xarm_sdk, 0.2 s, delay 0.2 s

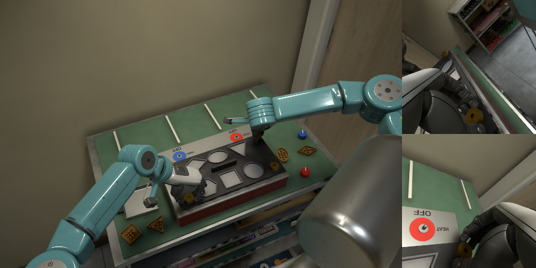R 592 -89 934, 1 0 -100, 73 -68 0, 22, tips 15 27 124, 25 64 125, 6 64 125. L 466 189 934, 1 1 -100, 2 100 1, 23, tips 15 -27 124, 24 -65 126, 6 -65 125. Base. Camera 14 309 1683, 64 -23 -73, -37 -93 -3
right.set_servo_cartesian([592.1, -89.0, 934.4, 179.8, -0.2, 47.0])
right.set_gripper_position(199)
right.move_thumb(15.3, 26.7, 124.2)
right.move_index(24.5, 63.9, 125.3)
right.move_middle(6.3, 64.4, 125.1)
left.set_servo_cartesian([466.4, 188.8, 934.3, 179.3, 0.3, 178.9])
left.set_gripper_position(200)
left.move_thumb(14.9, -27.3, 124.3)
left.move_index(24.0, -64.8, 125.8)
left.move_middle(6.4, -65.2, 124.7)
base.move(0.0, 0.0, 0.0)

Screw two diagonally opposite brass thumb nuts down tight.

right.set_servo_cartesian([591.8, -89.0, 934.5, 179.8, -0.1, 91.6])
right.set_gripper_position(251)
right.move_thumb(14.4, 24.8, 124.1)
right.move_index(24.6, 68.0, 125.3)
right.move_middle(6.3, 67.4, 125.1)
left.set_servo_cartesian([465.6, 187.9, 934.2, 180.0, 0.5, 223.4])
left.set_gripper_position(246)
left.move_thumb(15.4, -25.6, 124.3)
left.move_index(23.6, -68.8, 125.7)
left.move_middle(6.3, -68.1, 124.7)
base.move(-0.1, 0.0, 0.0)
